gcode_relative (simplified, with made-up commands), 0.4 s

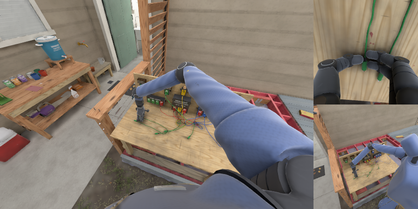R 826 -10 3, 0 1 -100, -89 46 0, 7, tips 0 -18 159, 15 9 160, -15 14 160. Camera 138 -21 912, 68 -15 -72, -21 -98 0

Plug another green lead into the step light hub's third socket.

G91 G1 X0.0 Y0.0 Z0.0 A0.0 B0.0 C0.0 S3.3
M100 (thumb) 0.0 4.1 -1.6
M100 (index) 0.0 -1.1 -1.3
M100 (middle) 0.0 -1.8 -0.8
